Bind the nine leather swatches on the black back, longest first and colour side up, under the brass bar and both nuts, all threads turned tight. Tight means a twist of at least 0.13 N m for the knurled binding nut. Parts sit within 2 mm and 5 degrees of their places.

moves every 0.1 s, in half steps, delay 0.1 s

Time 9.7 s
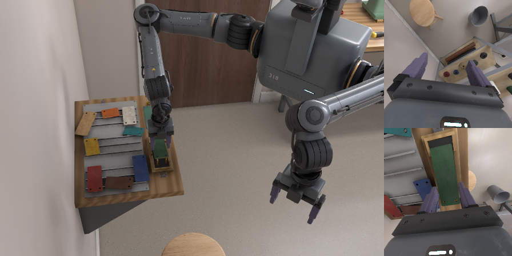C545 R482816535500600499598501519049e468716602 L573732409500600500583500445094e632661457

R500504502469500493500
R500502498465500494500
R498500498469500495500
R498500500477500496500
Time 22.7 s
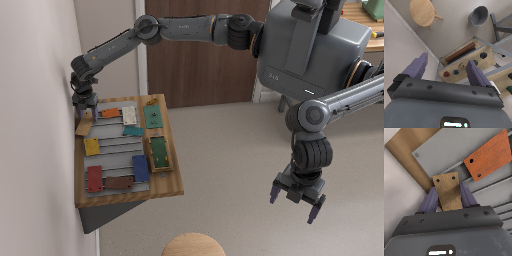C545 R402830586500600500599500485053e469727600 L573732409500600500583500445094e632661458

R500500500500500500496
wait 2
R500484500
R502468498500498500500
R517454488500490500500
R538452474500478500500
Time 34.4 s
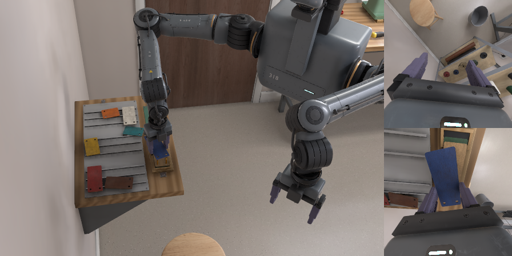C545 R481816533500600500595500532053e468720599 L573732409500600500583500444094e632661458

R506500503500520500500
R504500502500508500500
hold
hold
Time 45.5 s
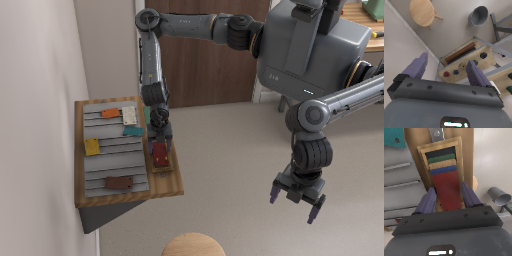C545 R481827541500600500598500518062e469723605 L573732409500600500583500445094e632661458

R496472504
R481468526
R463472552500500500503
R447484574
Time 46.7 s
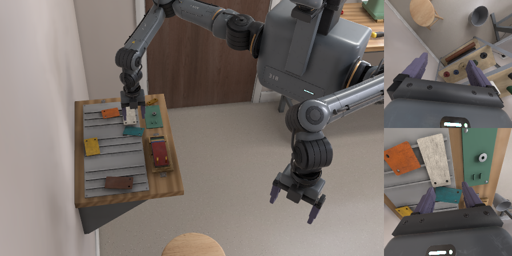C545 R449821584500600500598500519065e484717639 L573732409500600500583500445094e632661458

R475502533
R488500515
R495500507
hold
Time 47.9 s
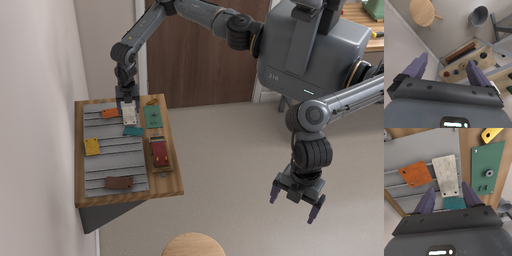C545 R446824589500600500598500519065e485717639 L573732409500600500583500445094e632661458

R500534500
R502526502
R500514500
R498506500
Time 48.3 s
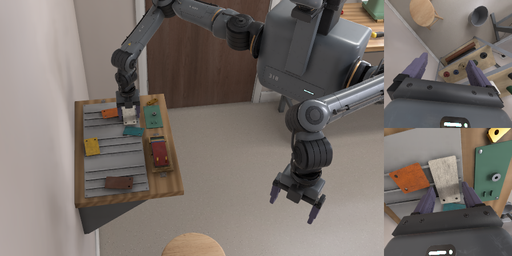C545 R446830589500600500598500519065e483718637 L573732409500600500583500445094e632661458

R500502500
hold
R500500500500500500485
hold
hold
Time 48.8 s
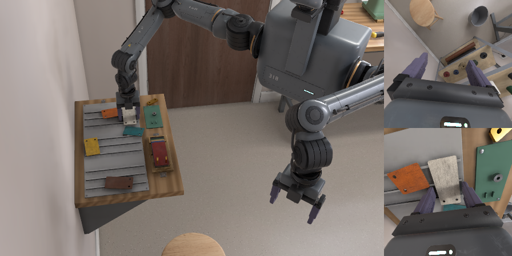C545 R446830589500600500598500519065e483718637 L573732409500600500583500445094e632661458

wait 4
R500500500500500500496
hold
hold
R500486500
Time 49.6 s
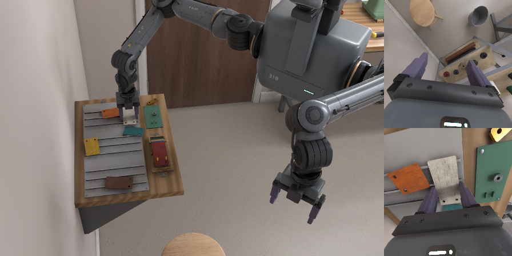C545 R446830589500600500598500519053e483718637 L573732409500600500583500445094e632661458

R502472498
R508458485e509502513 Le500500498
R523450465
R538458440
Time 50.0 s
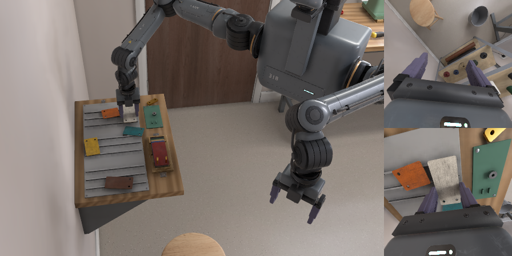C545 R448822586500600500598500519053e485718639 L573732409500600500583500445094e632661458

R552474420
R559484409
R561492409
R561496409
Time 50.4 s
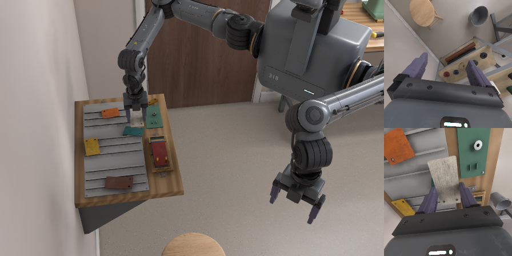C545 R459818570500600500598500519053e479719631 L573732409500600500583500445094e632661458

R561496409
R559494409
R559494409500500500500e465502415
R556496416e471500415
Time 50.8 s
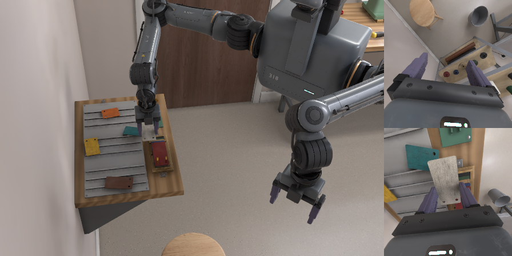C545 R474817547500600500598500519053e472720614 L573732409500600500583500445094e632661458

R548496425e478500422
R537498448
R521498468
R510500485
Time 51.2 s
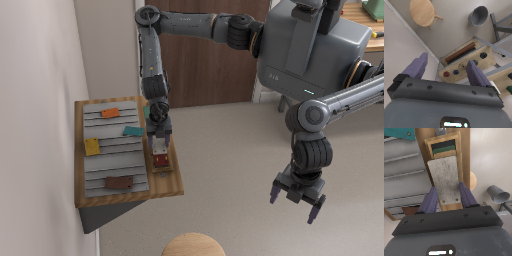C545 R482816535500600500598500519053e468720601 L573732409500600500583500445094e632661458

R503500494
hold
hold
hold
hold
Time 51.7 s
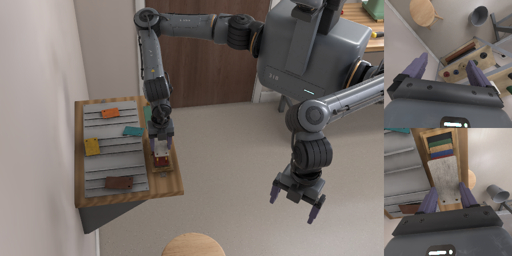C545 R482816534500600500598500519053e468720600 L573732409500600500583500445094e632661458

hold
R501502494
R501504490
R501504490
R501506494
R500510496
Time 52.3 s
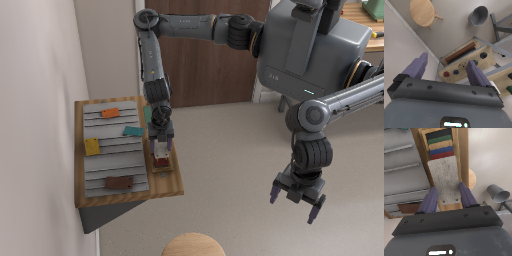C545 R483817532500600500598500519053e468721598 L573732409500600500583500445094e632661458

R500512498
R500520500
R500528502
R500532502
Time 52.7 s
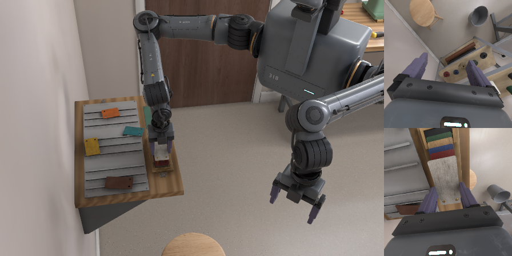C545 R483821532500600500598500519053e468723597 L573732409500600500583500445094e632661458

R500530500
R500520500
R500508500
hold
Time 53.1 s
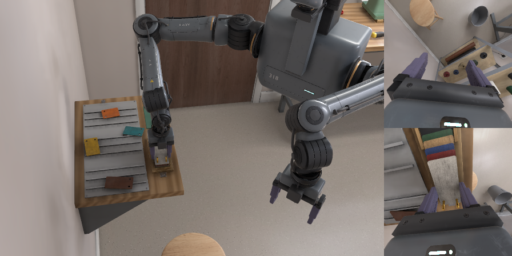C545 R483826532500600500598500519053e468724596 L573732409500600500583500445094e632661458

hold
hold
R500500500500500500510
R500500500500500500509
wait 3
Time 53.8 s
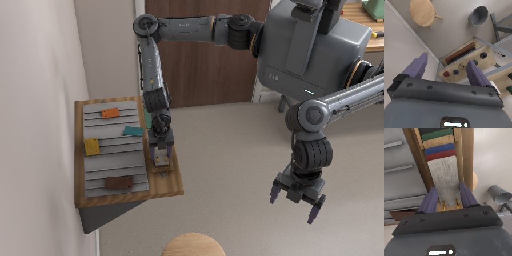C545 R483826532500600500598500519062e468724596 L573732409500600500583500445094e632661458

hold
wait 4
R500486500
R498470498
R487454489500494500500
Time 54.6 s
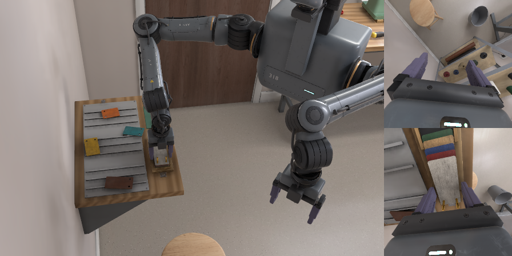C545 R483824532500600500598500519062e468723597 L573732409500600500583500445094e632661458

R471448477500484500503
R454460463500464500500
R443480454502446500500e496482458
R440492448502436500500
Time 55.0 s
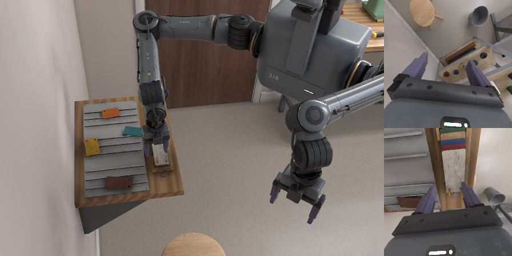C545 R475815526500600500592500538065e467720592 L573732409500600500583500445094e632661458

R440498450500430500500
R443502454500428500500
R443504454500428500500
R443508452498428500500
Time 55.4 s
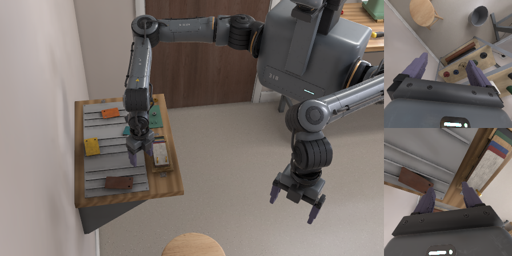C545 R462815515500600501561499580065e467718580 L573732409500600500583500445094e632661458

R445512453498430500500e506494443
R447520457500436502500e509496437
R449524459500446502500
R465524470500464500500
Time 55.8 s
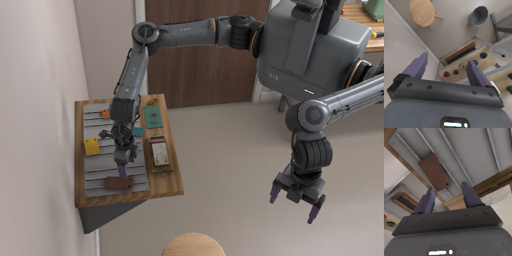C545 R450818505500600501515499599065e469719567 L573732409500600500583500444094e632662458

R478520482500480500500
R489512493500490502500
hold
R498502500
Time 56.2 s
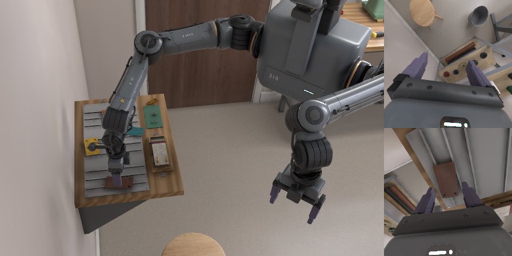C545 R446821501500600501500499600065e471720562 L573732409500600500583500445094e632661458

hold
R500500500
hold
hold
hold
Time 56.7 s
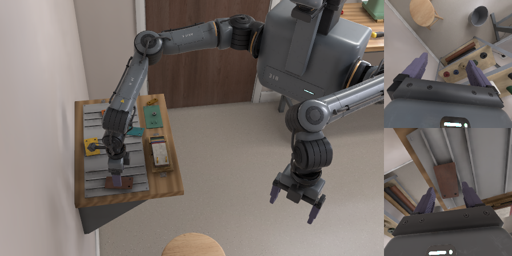C545 R446822501499600501500499600065e471720562 L573732409500600500583500445094e632661458

R500514500
R500526498498500500500
R502532500
R500532500
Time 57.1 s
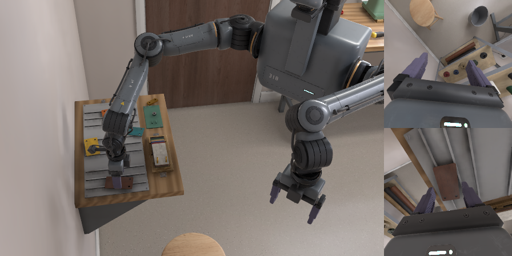C545 R446826501499600500500500600065e471723562 L573732409500600500583500445094e632661458

R500526500
R500516500
R500508500
hold
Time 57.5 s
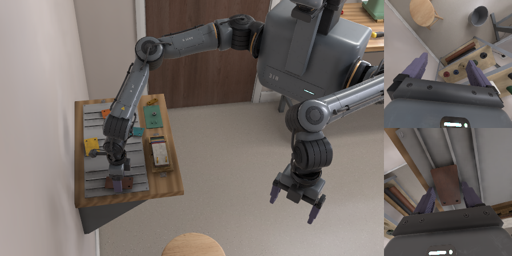C545 R446830501499600500500500600065e472725561 L573732409500600500583500445094e632661458

hold
R500498500500500500485
hold
hold
hold
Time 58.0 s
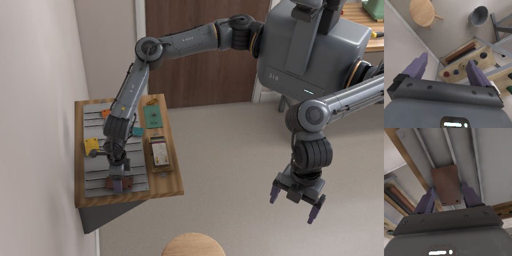C545 R446830501499600500500500600065e472725561 L573732409500600500583500445094e632661458

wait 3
R500500500500500500496
hold
hold
R500486500
